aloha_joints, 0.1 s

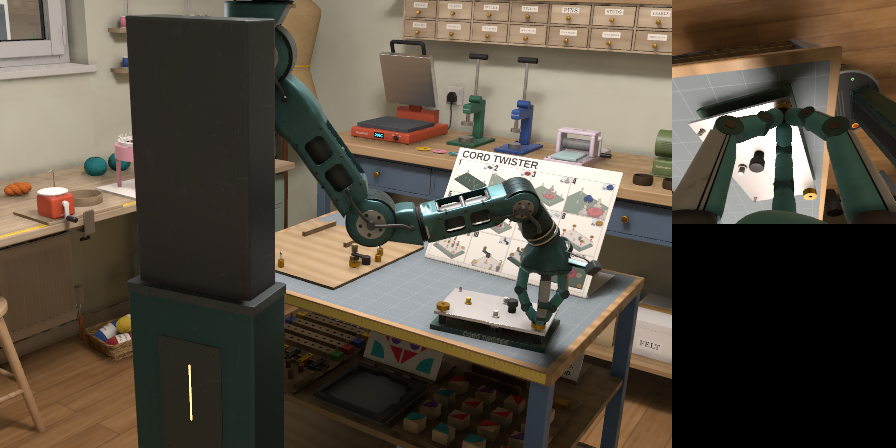R joints 69 28 79 14 -70 159, 286 -475 69, 0 0 -100, -66 75 1, 5, tips 0 -10 152, 9 5 152, -10 6 152. Torso joints 767. Base. Camera -1104 -643 651, 88 37 -29, 40 -92 2
[1.209, 0.494, 1.372, 0.245, -1.218, 2.771, 0.03, 0.000, -0.010, 0.152, 0.009, 0.005, 0.152, -0.010, 0.006, 0.152, 0.767, 0.000, 0.000, 0.000]

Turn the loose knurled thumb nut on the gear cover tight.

[1.260, 0.542, 1.321, 0.488, -1.364, 2.366, 0.04, 0.000, -0.011, 0.153, 0.009, 0.006, 0.153, -0.009, 0.005, 0.153, 0.767, 0.000, 0.000, 0.000]
